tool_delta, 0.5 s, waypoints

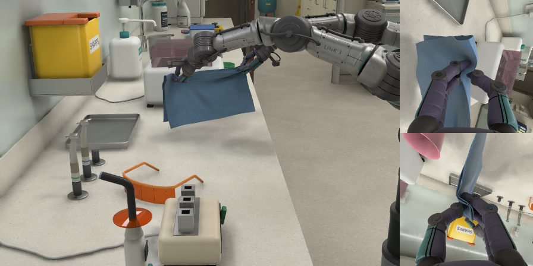R 113 304 1406, -77 64 5, 25 37 -89, 0, tips 0 -2 95, 8 -1 97, -8 0 98. L -71 313 1357, -47 59 66, -17 -79 59, 0, tips 0 3 94, 8 -1 96, -8 0 96. Camera 474, -1 33 94, 100 2 0

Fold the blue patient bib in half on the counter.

R501500500500500500500t500528473i500473477m500473477 L500499501501500500500t500472475i500525480m500524481
